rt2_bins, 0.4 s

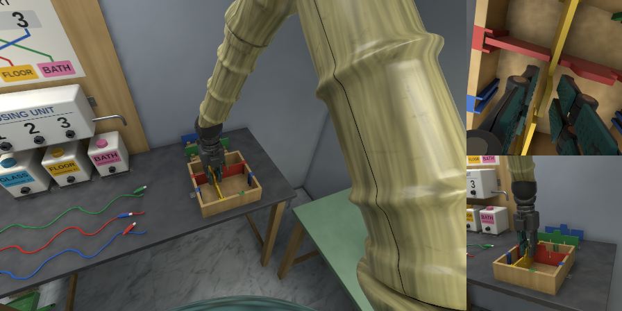R 681 -22 858, -1 0 -100, 21 -98 0, 24. Camera 133 -13 1460, 73 -11 -67, -15 -99 0

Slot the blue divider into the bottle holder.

0 127 128 134 128 128 128 184
